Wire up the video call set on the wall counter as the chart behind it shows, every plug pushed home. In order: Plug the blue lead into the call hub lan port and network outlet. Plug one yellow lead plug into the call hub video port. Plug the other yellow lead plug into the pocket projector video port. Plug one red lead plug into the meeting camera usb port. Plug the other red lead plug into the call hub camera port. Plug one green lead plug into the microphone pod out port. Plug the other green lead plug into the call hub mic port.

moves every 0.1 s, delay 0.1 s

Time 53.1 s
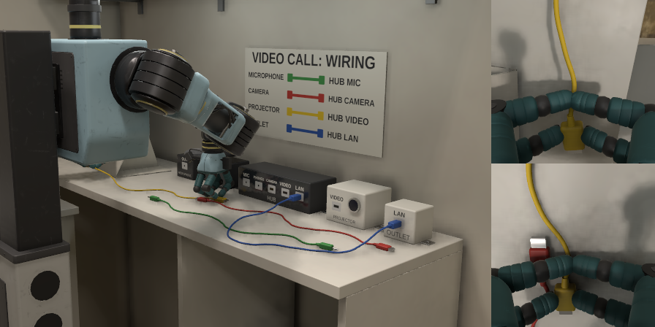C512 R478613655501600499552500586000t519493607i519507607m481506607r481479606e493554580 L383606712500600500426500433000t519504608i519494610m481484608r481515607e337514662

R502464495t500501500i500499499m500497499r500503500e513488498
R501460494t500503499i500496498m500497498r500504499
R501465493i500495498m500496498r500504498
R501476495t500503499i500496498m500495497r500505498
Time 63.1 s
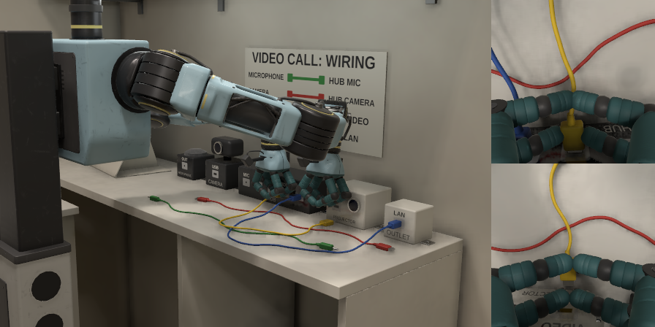C512 R543603598491599487431504572000t519493610i519507609m481504609r481490609e528547532 L516607630501600499441501581000t519505608i519495609m481484608r481515607e441550645

Ri500502500r500506499
Rt500501497i500498497m500495496r500505496
Rt500507493i500490490m500487489r500512489
Rt500511488i500483483m500481481r500518481
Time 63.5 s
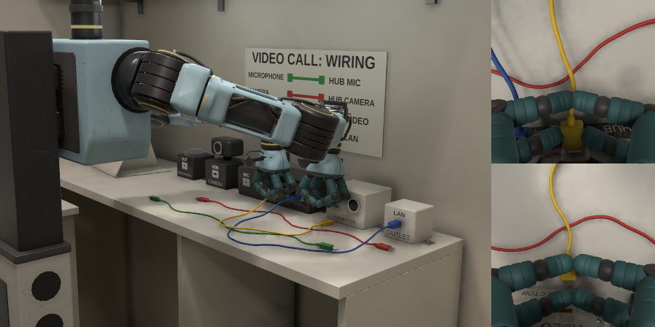C512 R543604598491599487431503572000t519494607i519505605m481503608r481493608e528547532 L516607630501600499441501581000t519505608i519495609m481484608r481515607e441550645

Rt500510491i500486487m500483483r500516483
Rt500506495i500491492m500488488r500512488
Rt500502498i500496497m500493493r500507493 L501500503
Rt500499500i500501500m500497496r500502496 L503500504
Rt500496502i500505503m500502500r500498500 L504500506
Rm500502500r500498500 L506500507
Rt500498501i500502501m500501500r500499499 L507500508
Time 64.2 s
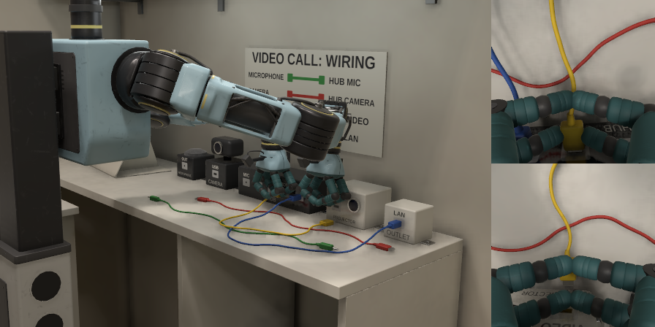C512 R543603598491599487431504572000t519492607i519508606m481504607r481491608e528547532 L517607630501600499441501581000t519504608i519495609m481484608r481515607e441549644

Rt500506496i500492494m500492493r500509493
Rt500501501i500500502m500502501r500500501 L504501505
R501500501t500501502i500500503 L504500505
Rm500504503r500499503 L503500504
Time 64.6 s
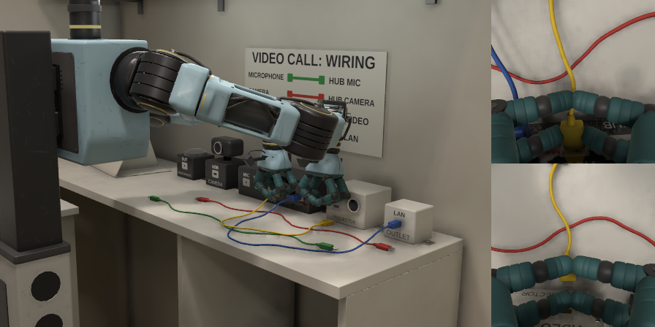C512 R543603598491599487431504572000t519493607i519507607m481505607r481491607e528547532 L517607631501600499442501581000t519504608i519495609m481485608r481515607e442549643

Rt500501501i500499501m500502501r500501501 L500500502
Rm500500501 L497500500
Ri500499500m500500499
Rt500505495i500493493m500492493r500508493
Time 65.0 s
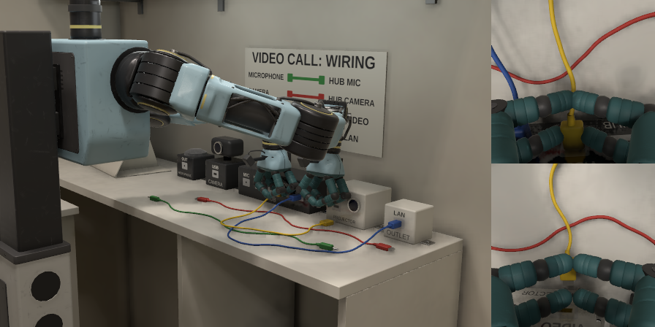C512 R543603599491599487431503572000t519493609i519507609m481507609r481492609e528547532 L517607630501600500441501581000t519504608i519495609m481485608r481515607e441549644

Rt500510490i500485486m500485486r500515486 L498500500
Rm500486487
Rt500505495i500492493m500492493r500508493
Rt500501498i500497497m500497497r500503497
R497500499t500498500i500502500m500502500r500498500
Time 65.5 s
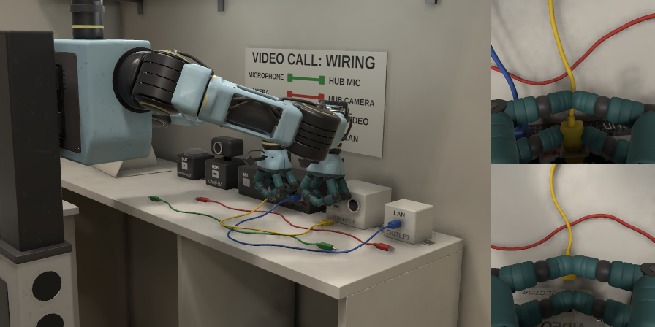C512 R543604599491599487431503572000t519494607i519505606m481505606r481494607e528547532 L517607630501600499441501581000t519504608i519495609m481485608r481515607e441549645

R493500495t500497501i500504501m500504501r500496501
R489499491m500503501e501498489
R485499485501500499500t500499501i500501501m500501501r500499500e502497481
R482499479502500498500t500506496i500491494m500491494r500509493
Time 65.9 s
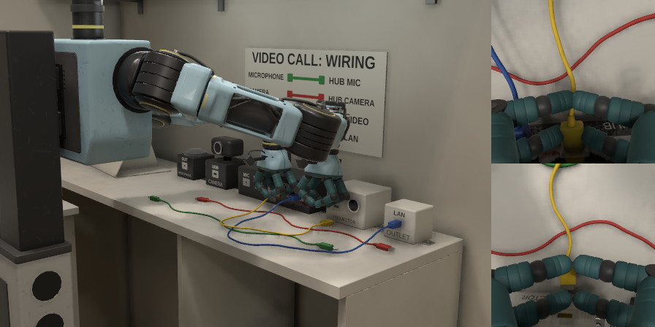C512 R541604596491599487431504572001t519491608i519508607m481508607r481490607e529547529 L517607630501600499441501581000t519504608i519495609m481485608r481515607e441549645

R479500471505500497500t500511491i500484486m500484486r500517485
R478501465508499495500t500512489i500484484m500484484r500517484
R477503461509499494500t500507494i500490491m500490491r500511491
R478507463509499495500t500504498i500495496m500494495r500506495
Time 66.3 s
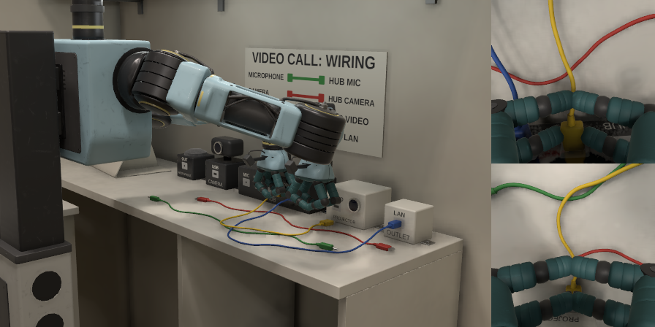C512 R535604587497600494431502572000t519494605i519504604m481504605r481495605e528546514 L517607630501600499441501581000t519504608i519495609m481485608r481515607e441549645

R482514472506500496500t500501500i500499499m500499498r500501498
R488519483504500498500t500497502i500504502m500503502r500497502
R493522491t500496502i500505503m500505503r500495503
R497520496t500496501i500505502r500495502
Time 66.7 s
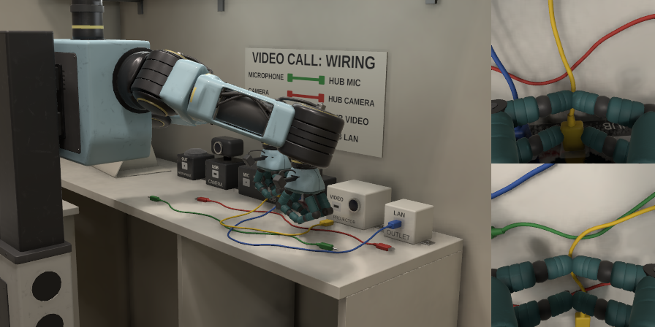C512 R531610580500600500431500572001t519491608i519508607m481508607r481491607e526545504 L517607630501600499441501581000t519504608i519495609m481485608r481515607e441549645

R498514498t500493501i500507502m500507502r500493502
Rt500488502i500512502m500513502r500488502
Rt500487501i500514501m500515501r500487501
R499500501
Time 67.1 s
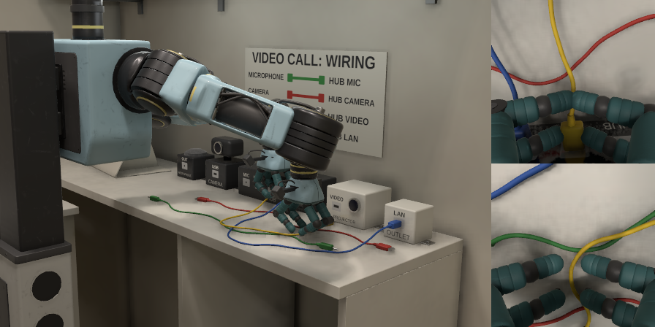C512 R531613579500600500431500572023t519480609i519519609m481519609r481480609e525546504 L517607630501600499441501581000t519504608i519495609m481485608r481515607e441549645

Ri500505500m500505500r500495500
R499497501t500496501i500505501m500505501r500495501
R499490500m500503501r500497501
R499482500r500498501
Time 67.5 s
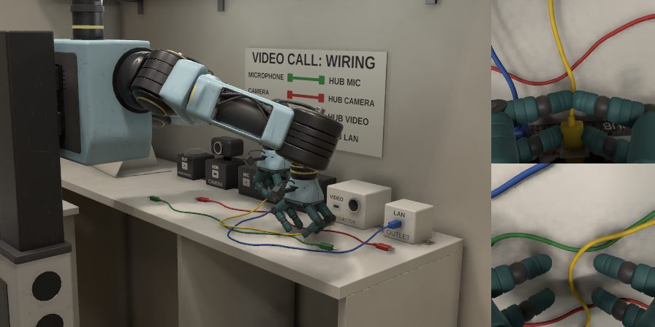C512 R531612579500600500431500572034t519474610i519525609m481525610r481475610e525546504 L517607630501600499441501581000t519504608i519495609m481485608r481515607e441549645

R499474500i500502501
R499470500t500499500
R499472500t500500501i500501500m500500501r500500501
R499476500t500500501
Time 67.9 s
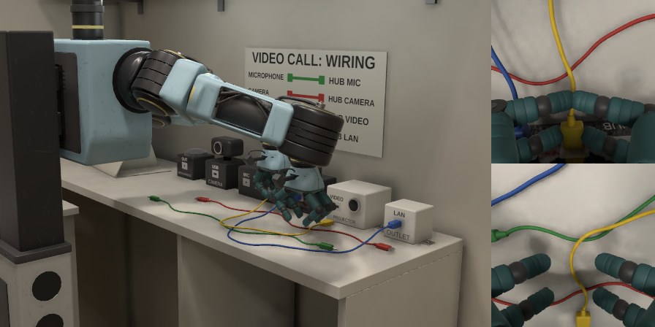C512 R531603579500600501431500572036t519474611i519526610m481526610r481474610e526543503 L517607630501600499441501581000t519504608i519495609m481485608r481515607e441549645

Rt500501500
Rt500500499
Rm500500499
hold
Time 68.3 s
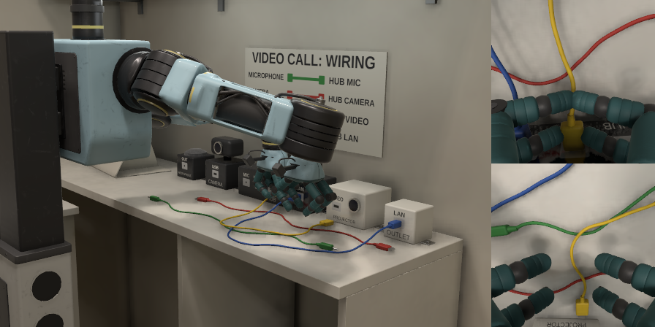C512 R531601579500600500431500572035t519474610i519525610m481526610r481474611e526542503 L517607630501600499441501581000t519504608i519495609m481485608r481515607e441549645

Rr500500499
hold
hold
hold
R498498500
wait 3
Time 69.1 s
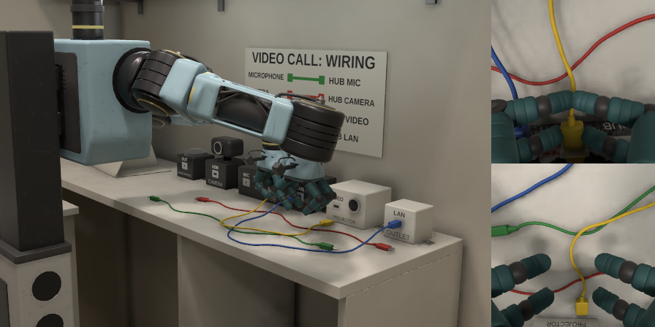C512 R531600579500600500431500572035t519474610i519525610m481526610r481474610e526542503 L517607630501600499441501581000t519505608i519495609m481484608r481515607e441549645

hold
Lt500491490i500515484m500518485r500484487
Lt500502497i500502494m500508494r500493495
Lt500514501i500487500m500497500r500504501
Lt500514502i500483501m500494501r500507502
Lt500513502m500493501r500507502
L498500500m500494501r500506502
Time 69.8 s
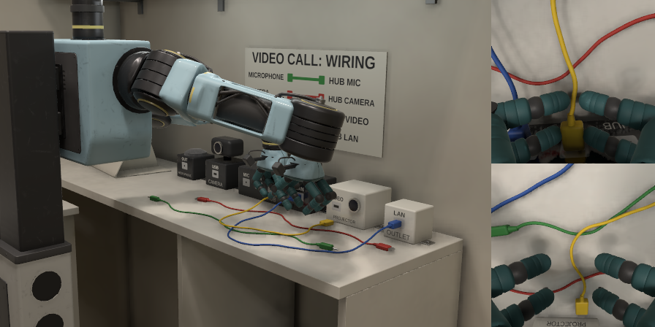C512 R531600579500600500431500572035t519474610i519525610m481526610r481474610e526542503 L517607630501600499441501581021t519519609i519481609m481479609r481520609e441549645

Lm500498500r500502500
hold
L497493498m500501500
R499500500 L494483496
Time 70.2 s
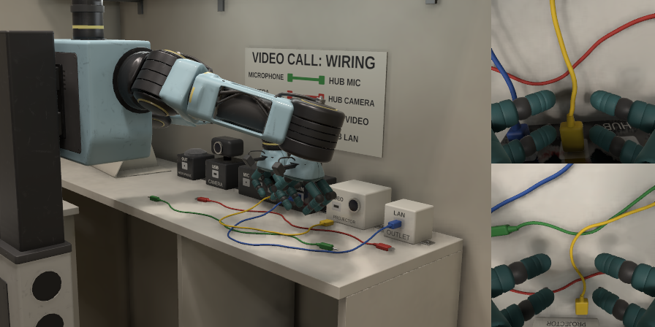C512 R531600579500600500431500572035t519474610i519525610m481526610r481474610e526542503 L517606630501600499441501581028t519522609i519478609m481477609r481522609e441549645

R500501499500501500500 L489473495500499496500
L483467495501499491500e482499529
L478469497501498486500
R499500499 L474474498502497481500
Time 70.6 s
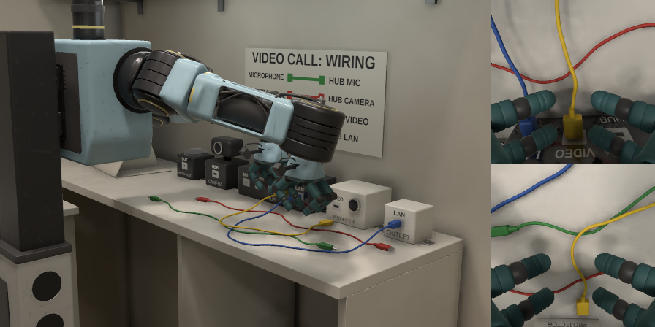C512 R531601579500600500431500573035t519474610i519525610m481526610r481474610e526542503 L514599629506600500441504581028t519522609i519478609m481478609r481522609e436549652

R500501499500501500500 L472479499502496478500
L471482500502496476500
R500501499 L471483500502496475500
R500501499500501499500 L471483500502496475500
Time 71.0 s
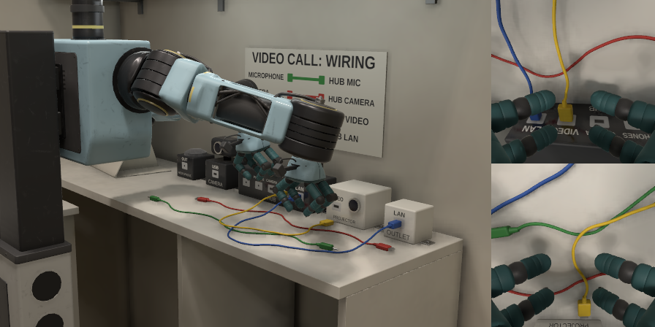C512 R531601579499600500432499573035t519474610i519525610m481526610r481474610e526542502 L506592629532594504440517578028t519522609i519478609m481478609r481522609e422553663

L473484500501497476500
R500501499500501499500 L475485499501497478500
R500501499500501500500 L479488499501498482500
L483491499501498486500
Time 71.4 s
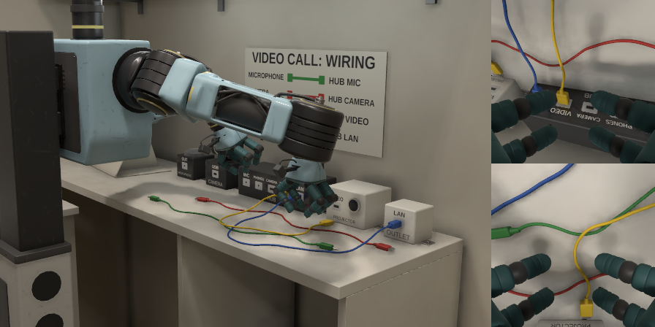C512 R532602578500600500432500574035t519474610i519525610m481526610r481474610e526542502 L499587629552585507443529577028t519522609i519478609m481478609r481522609e409557669

R500500499500501500500 L489494499501499491500
hold
L497498500
hold
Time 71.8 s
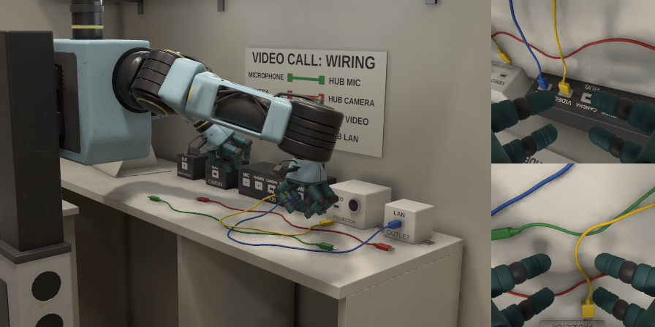C512 R532602578500600500433500574035t519474610i519525610m481526610r481474610e526542502 L496585629561579509445534576028t519522609i519478609m481478609r481522609e405558671

R499500500
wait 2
R501499505
R505499511500499500500
R511499520
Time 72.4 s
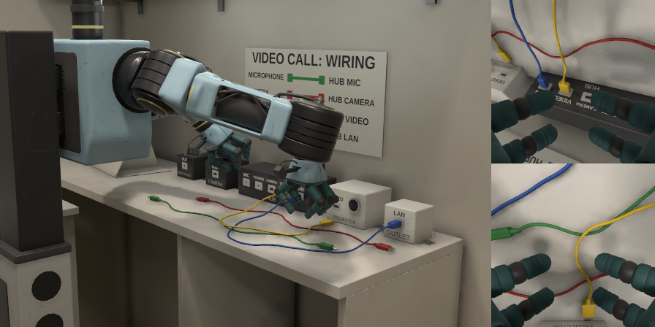C512 R533602579500600500433500574035t519474610i519525610m481526610r481474610e526543503 L496585629561579509445534576028t519522609i519478609m481478609r481522609e404557671

R516499528500498500500
R519499533500498500500
R519499534
R517499530500498499500
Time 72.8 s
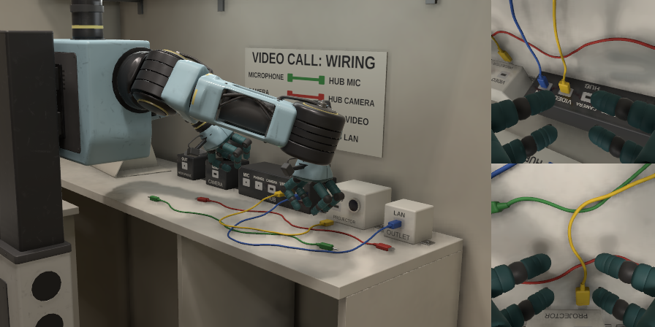C512 R538602589499600500432500573035t519474610i519525610m481526610r481474610e528546513 L496585629560579509445534576028t519522609i519478609m481478609r481522609e405557671

R514499525
R509499517501498499500
R505499509501499499500
R501499504
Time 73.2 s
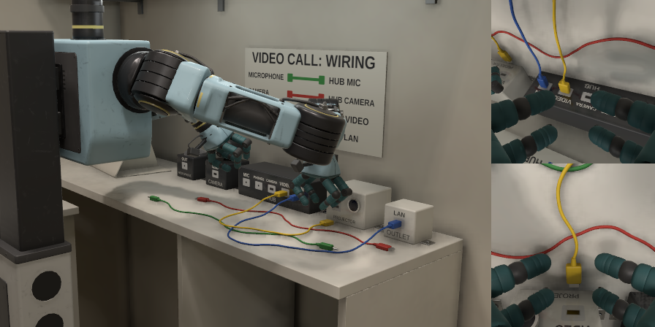C512 R542602595499600500430500572035t519474610i519525610m481526610r481474610e529547520 L496585629561579509445534576028t519522609i519478609m481478609r481522609e405557671

hold
hold
R498506498t500502499i500498499m500498499r500502499e500499499
R497512497i500497499m500497499r500503499
